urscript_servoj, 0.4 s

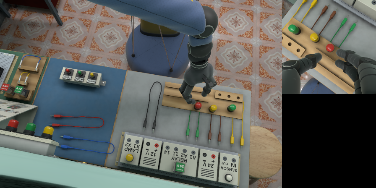R joints 115 8 -114 115 -56 -5 -100, 677 163 74, 29 18 -94, 43 -90 -4, 36, tips 0 -30 177, 15 28 178, -15 28 178. Torso joints 573. Base. Camera 1008 -27 949, -34 -5 -94, -9 100 -2
servoj([2.0042, 0.1465, -1.9878, 1.9986, -0.9820, -0.0875, -1.7426])
rq_move(195)
set_thumb([0.000, -0.030, 0.177])
set_index([0.015, 0.028, 0.178])
set_middle([-0.015, 0.028, 0.178])
set_torso([0.573])
set_base([0.000, 0.000, 0.0000])

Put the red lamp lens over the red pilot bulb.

servoj([1.9631, 0.1258, -2.0188, 1.9340, -0.9449, -0.1082, -1.7864])
rq_move(194)
set_thumb([0.000, -0.031, 0.177])
set_torso([0.574])
set_base([0.000, 0.000, -0.0004])
